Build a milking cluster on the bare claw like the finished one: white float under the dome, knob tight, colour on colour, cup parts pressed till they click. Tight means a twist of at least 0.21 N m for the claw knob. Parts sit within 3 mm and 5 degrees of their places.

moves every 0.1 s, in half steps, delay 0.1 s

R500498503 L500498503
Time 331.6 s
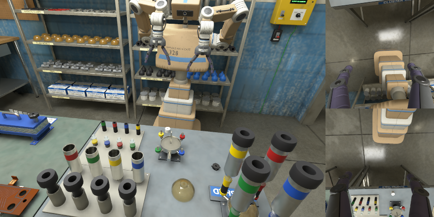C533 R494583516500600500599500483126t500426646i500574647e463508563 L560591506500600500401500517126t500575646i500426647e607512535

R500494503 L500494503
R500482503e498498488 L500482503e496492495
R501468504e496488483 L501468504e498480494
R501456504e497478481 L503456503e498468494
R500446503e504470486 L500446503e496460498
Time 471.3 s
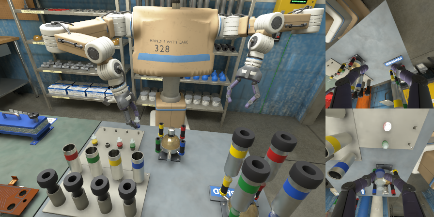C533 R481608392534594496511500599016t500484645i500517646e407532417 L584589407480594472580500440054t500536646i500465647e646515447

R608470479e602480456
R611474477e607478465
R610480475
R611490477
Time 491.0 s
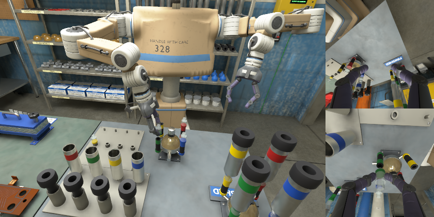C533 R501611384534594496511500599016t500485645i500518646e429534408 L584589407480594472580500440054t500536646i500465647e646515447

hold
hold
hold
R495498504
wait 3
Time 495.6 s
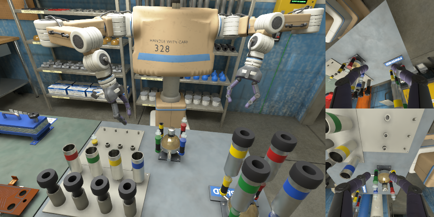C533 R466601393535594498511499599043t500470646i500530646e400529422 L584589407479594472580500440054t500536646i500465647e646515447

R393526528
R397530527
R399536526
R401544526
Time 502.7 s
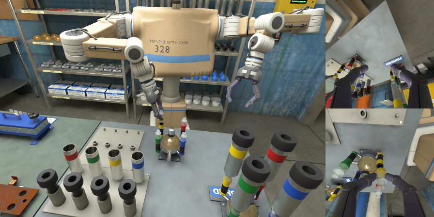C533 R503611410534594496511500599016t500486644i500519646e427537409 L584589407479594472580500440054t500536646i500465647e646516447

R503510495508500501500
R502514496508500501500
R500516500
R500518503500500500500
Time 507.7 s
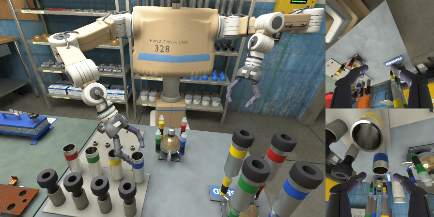C533 R483612356554582479536500593063t500460646i500539646e414541414 L584589407480594472580500440054t500536646i500465647e646515447

hold
R500496503
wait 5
R500512503t500505500i500495500
R500526503
R498534504t500505500
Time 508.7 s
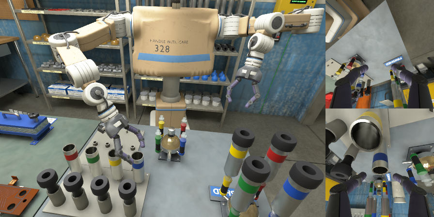C533 R483613356554582479536500593061t500461646i500539646e414541414 L584589407480594472580500440054t500536646i500465647e646515447

R498530504t500505500i500495500
R497522503t500505500
R500512503t500504500i500496500
R501504502t500505500i500496500
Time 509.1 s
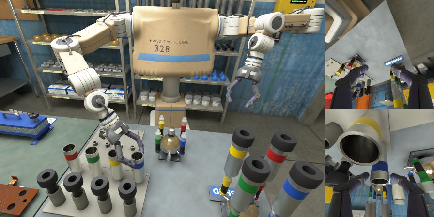C533 R483620357554582479536500593048t500468646i500533646e415545415 L584589407480594472580500440054t500536646i500465647e646515447

R500500503t500504500i500496500
Rt500504500i500496500
Rt500499500i500496500
Rt500507498i500489498
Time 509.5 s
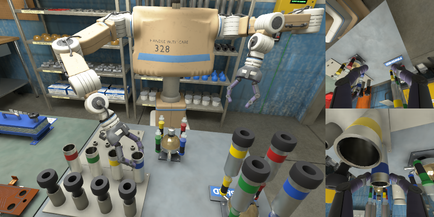C533 R483621357554582479536500593040t500472646i500529646e415545415 L584589407480594472580500440054t500536646i500465647e646515447

R500492503t500524491i500467487
R500474503t500538481i500451471
R501448502t500540478i500447465
R501424502t500540478i500446464
R502412506t500539479
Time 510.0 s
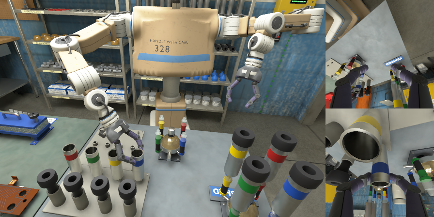C533 R483616357554582479536500593035t500475645i500527646e414543415 L584589407480594472580500440054t500536646i500465647e646515447

R517400514
R535396523
R551400533e515446487
R562406539
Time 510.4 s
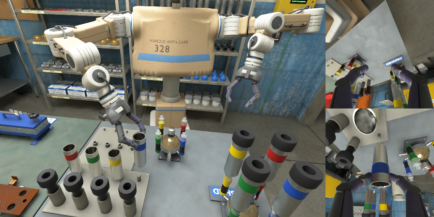C533 R487598359553582479536500593035t500475645i500527646e413534414 L584589407480594472580500440054t500536646i500465647e646515447

R573414546
R577426548
R581434552
R585440554
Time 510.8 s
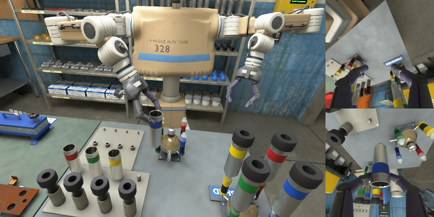C533 R501581367553582479536501593035t500475645i500527646e418525411 L584589407480594472580500440054t500536646i500465647e646515447

R590448557
R589462556
R574490547
R551518536
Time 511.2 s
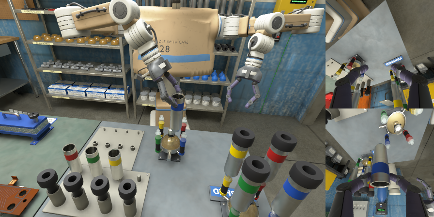C533 R519571378553582479536500593035t500475645i500527646e431518408 L584589407480594472580500440054t500536646i500465647e646515447

R524532519
R505534509
R497520503
hold
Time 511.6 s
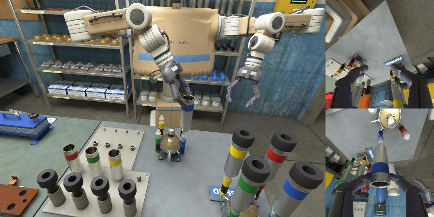C533 R526576382553582479536500593035t500475645i500527646e436522407 L584589407480594472580500440054t500536646i500465647e646515447

hold
hold
hold
hold
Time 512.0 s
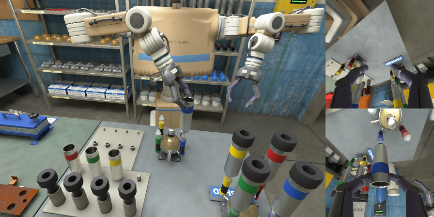C533 R526577382553582479536500593035t500475645i500527646e436522407 L584589407479594472580500440054t500536646i500465647e646515447

hold
hold
hold
R496496501
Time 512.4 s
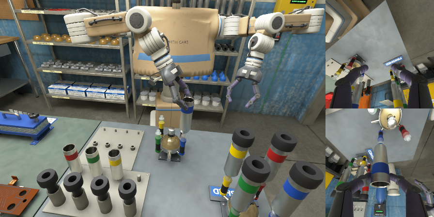C533 R526577382553582479536500593035t500475645i500527646e436522407 L584589407479594472580500440054t500536646i500465647e646515447

hold
hold
hold
R496502501503500500500
R497510500504500499500
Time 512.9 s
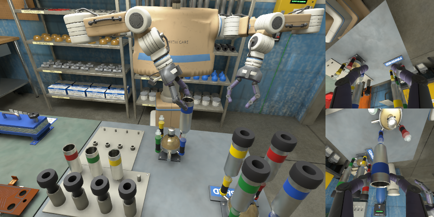C533 R526577382553582479536500593035t500475645i500527646e436522407 L584589407479594472580500440054t500536646i500465647e646515447

R497514500
R498516501
R497516503
R498518504t500538480i500445463
